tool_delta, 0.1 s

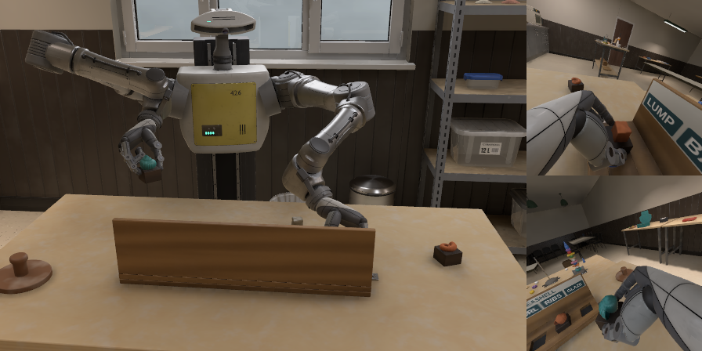R -291 439 1199, 43 65 -63, -83 0 -56, 25, tips 14 21 134, 16 75 136, 7 49 68, -11 47 60. L 176 559 958, -8 66 -75, -99 0 11, 26, tips 13 -19 134, 16 -74 135, 7 -49 68, -11 -46 60. Base. Camera 601, 0 36 93, 100 1 0

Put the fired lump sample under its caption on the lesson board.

R500500500500500500485t500516497i502484496m500500500r500499500 L500500501500500500485t500488498i502510498m500500500r500501501 B500500500
